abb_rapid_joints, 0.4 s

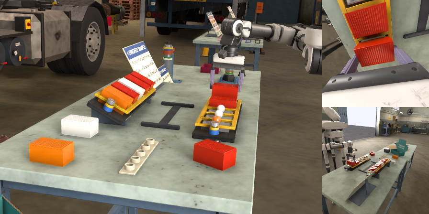R joints 87 94 -77 136 -79 95 -40, 556 -107 93, 3 1 -100, 100 -1 3, 93. Torso joints 618. Base. Camera 473 1526 427, 19 -95 -25, -98 -21 4
MoveAbsJ [87.3,94.1,-77.3,135.6,-79.0,94.6,-40.2], vmax, fine, tool0;
g_MoveTo 93.2;
Set_torso [618.4];
Set_base [0.0,0.0,0.0];

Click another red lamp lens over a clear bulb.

MoveAbsJ [87.7,92.2,-82.0,136.5,-83.7,92.6,-40.2], vmax, fine, tool0;
g_MoveTo 83.4;
Set_base [-0.1,0.0,0.0];
